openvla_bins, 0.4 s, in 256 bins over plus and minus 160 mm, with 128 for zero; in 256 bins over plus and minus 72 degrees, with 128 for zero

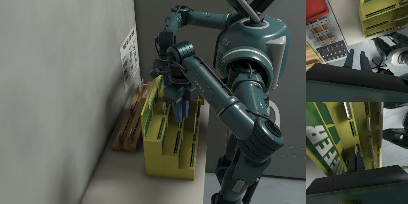R 62 -61 1308, 4 87 48, 98 5 -19, 2. L 87 43 953, 6 83 56, 66 -45 60, 20. Base. Camera 922, -6 -83 -56

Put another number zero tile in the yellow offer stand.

128 135 128 135 128 127 0 128 128 128 128 128 128 46 128 128 128
